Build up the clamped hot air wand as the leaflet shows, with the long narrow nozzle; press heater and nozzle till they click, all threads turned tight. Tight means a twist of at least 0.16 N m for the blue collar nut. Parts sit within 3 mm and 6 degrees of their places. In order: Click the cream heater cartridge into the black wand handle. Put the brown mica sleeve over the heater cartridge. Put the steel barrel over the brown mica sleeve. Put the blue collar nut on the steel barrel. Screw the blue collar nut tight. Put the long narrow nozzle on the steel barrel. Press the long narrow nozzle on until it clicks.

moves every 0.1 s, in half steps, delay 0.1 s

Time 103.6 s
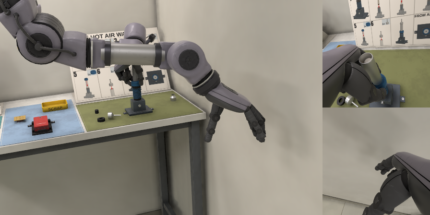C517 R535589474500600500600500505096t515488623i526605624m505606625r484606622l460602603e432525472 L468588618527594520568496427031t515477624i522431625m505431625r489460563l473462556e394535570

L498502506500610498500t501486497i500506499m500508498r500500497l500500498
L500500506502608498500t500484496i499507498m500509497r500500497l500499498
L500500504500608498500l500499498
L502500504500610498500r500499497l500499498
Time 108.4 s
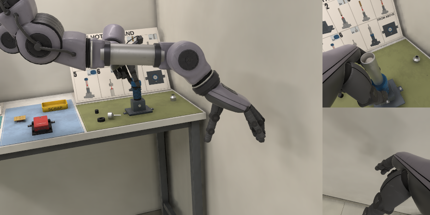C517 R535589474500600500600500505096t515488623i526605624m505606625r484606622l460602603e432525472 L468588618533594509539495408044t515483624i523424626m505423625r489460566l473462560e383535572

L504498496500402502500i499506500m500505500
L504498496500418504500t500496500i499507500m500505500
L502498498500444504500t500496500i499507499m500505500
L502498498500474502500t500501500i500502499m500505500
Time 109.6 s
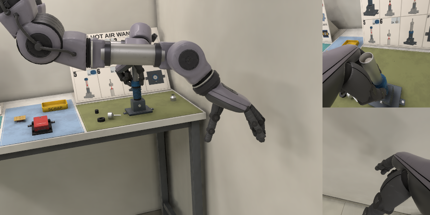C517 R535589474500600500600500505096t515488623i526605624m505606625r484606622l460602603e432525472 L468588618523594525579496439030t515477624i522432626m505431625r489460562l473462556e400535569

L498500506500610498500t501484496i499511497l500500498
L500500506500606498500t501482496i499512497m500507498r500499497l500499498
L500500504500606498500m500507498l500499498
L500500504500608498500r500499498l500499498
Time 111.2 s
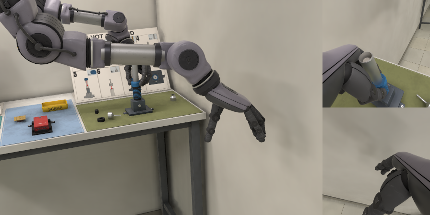C517 R535589474500600500600500505096t515488623i526605624m505606625r484606622l460602603e432525472 L469589618482594471410497544030t515477624i522432626m505432625r488457556l472460551e385513622

L502500494500608502500
L500500494500602502500t500490497i499507498m500504498
L500500494500588504500t500498500i500501500m500501500
L500498496500564504500t500501500i500499500m500499500
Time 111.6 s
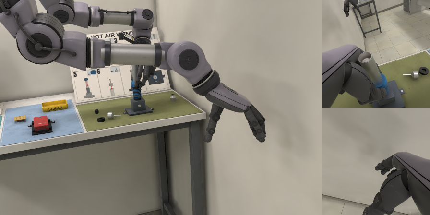C517 R535589474500600500600500505096t515488623i526605624m505606625r484606622l460602603e432525472 L469589618468594492467497594030t515477624i522432626m505432625r488457556l472460551e412518611

L500498498500534502500
Li500499500m500499500
L498500500t500501500i500499500m500498500
Lt500504500i500496500m500495500
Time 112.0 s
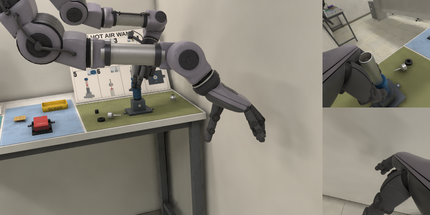C517 R535589474500600500600500505096t515488623i526605624m505606625r484606622l460602603e432525472 L469589618467594501496497600033t516479625i522430626m505430625r488457556l472460551e422518605

Lt500507500i501492499m500492500r500501504l500501503
L500500500500494502500t500505500i501493499m500495500r500501505l501502505
L500500502500468502500t499501500i500496499r500501505l501502506
L498500504500438500500r500501506l500501505
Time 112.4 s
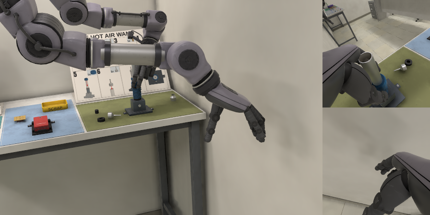C517 R535589474500600500600500505096t515488623i526605624m505606625r484606622l460602603e432525472 L469589618466594501495497600046t516484625i523424626m505423625r488458559l473461554e422518605

L496500506500412500500i500501500r500501505
L496500506500394500500t500499500r500501504l500500502
L496500504498390498500
L494500502498390498500l500500501
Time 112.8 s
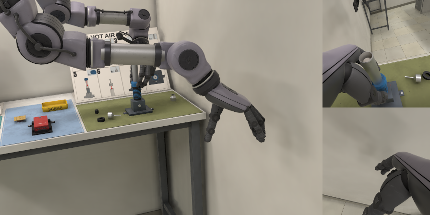C517 R535589474500600500600500505096t515488623i526605624m505606625r484606622l460602603e432525472 L469589619470594483439495579045t515483625i523423625m505423625r489460565l473462559e402517616

L494500502500396498500
L494500500500398498500
L494500498498408496500
L496500496498414496500
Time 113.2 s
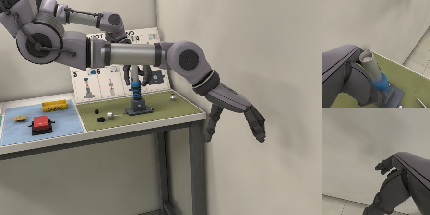C517 R535589474500600500600500505096t515488623i526605624m505606625r484606622l460602603e432525472 L468589619491594467401495513044t515483625i523424625m505423625r489460566l473462559e376511622

L498498496500414498500
L498498496500416498500
L496500494502412498500
L496502494502406500500
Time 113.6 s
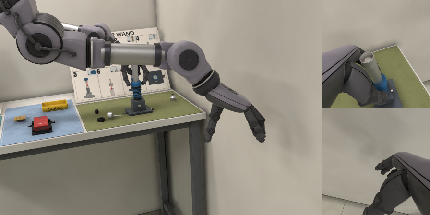C517 R535589474500600500600500505096t515488623i526605624m505606625r484606622l460602603e432525472 L468589619513594468413495451044t515483625i523424625m505423625r489460566l473462559e364517609

L500500494502400498500
L500500494502392498500
L500500494500388500500
L501500492500388500500
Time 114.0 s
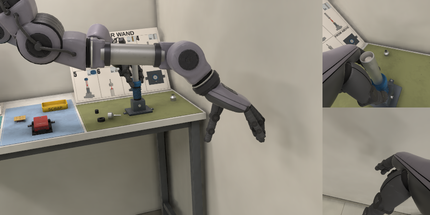C517 R535589474500600500600500505096t515488623i526605624m505606625r484606622l460602603e432525472 L468589619531594485469496405044t515483625i523424625m505423625r489460566l473462559e365529587

L502500494502390502500
L502500494502388502500t500499500
L506498494500388502500t500496500i500504500m500504500
L506498494500386502500t500495500i500505500m500505500
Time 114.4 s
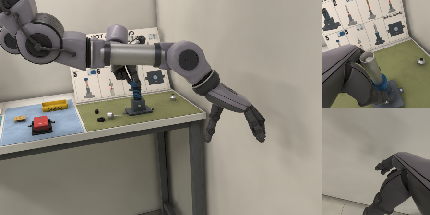C517 R535589474500600500600500505096t515488623i526605624m505606625r484606622l460602603e432525472 L468589618532594513548495413044t515483625i523424625m505423625r489460566l473462559e386535571

L506498496500398504500t500495500m500505500
L504498496500416504500t500495500i500505500m500505500
L502498498500444502500t500495500i500505500m500505500
Lt500500499i500505500m500505500
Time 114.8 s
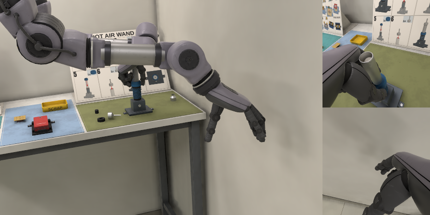C517 R535589474500600500600500505096t515488623i526605624m505606625r484606622l460602603e432525472 L468589618515594531595496468034t515478625i523429625m505429625r489460566l473462559e409533571

L500500500498494502500t501493498i500503499m500503498
Lt503480495i499508498m500508497r500500498l500500498
Lt504468490i499512496m500512495r500500497
L498500500500518500500t504468489i499514496m500514495l500500497
